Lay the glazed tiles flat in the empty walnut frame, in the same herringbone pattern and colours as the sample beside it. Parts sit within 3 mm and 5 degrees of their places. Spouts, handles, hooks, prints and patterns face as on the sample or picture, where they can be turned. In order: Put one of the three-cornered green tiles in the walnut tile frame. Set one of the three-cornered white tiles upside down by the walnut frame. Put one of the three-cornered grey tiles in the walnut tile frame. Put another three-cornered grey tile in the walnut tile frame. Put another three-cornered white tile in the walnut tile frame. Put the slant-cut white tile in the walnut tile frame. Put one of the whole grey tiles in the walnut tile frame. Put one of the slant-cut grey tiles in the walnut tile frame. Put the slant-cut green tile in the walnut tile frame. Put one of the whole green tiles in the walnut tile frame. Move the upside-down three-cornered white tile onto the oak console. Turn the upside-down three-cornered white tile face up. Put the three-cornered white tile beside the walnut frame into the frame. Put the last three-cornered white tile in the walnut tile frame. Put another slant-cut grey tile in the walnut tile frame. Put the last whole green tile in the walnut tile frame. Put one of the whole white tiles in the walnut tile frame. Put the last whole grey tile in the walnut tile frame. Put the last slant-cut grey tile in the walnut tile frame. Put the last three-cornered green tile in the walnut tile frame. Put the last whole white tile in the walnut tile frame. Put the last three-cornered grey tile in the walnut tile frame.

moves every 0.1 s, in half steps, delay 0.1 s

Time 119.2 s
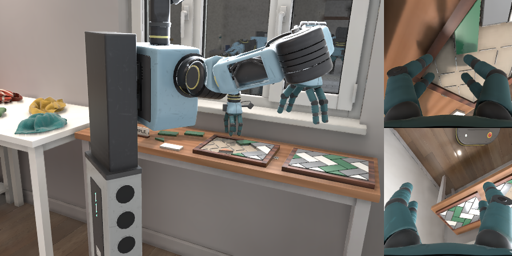C517 R582559491500600500447500585112t519434631i519566631m481566631r481434631e555513420 L545612623502600495513495401049t519533631i519467631m481467631r481533631e468551634

L375500587506532501500
L375504587504534502500
L377508585504534502500
L385514580504532502500
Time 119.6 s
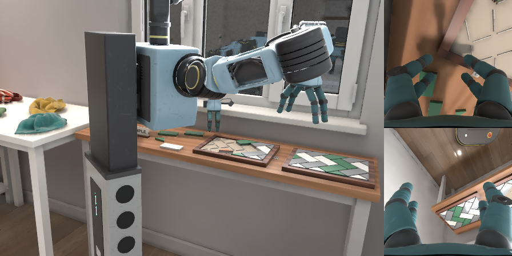C517 R582559491500600500447500585112t519434631i519566631m481566631r481434631e555513420 L524612638502600498493498400049t519533631i519467631m481467631r481533631e447547637

L397520569504530502500
L422520553504526502500
L447516536502520503500
L472508519
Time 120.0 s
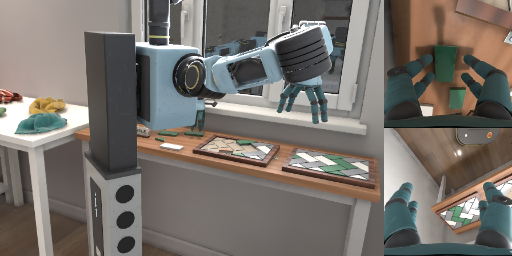C517 R582559491500600500447500585112t519434631i519566631m481566631r481434631e555512420 L510616649500600500477500403049t519533631i519467631m481467631r481533631e436544637

hold
hold
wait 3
L501500497
hold
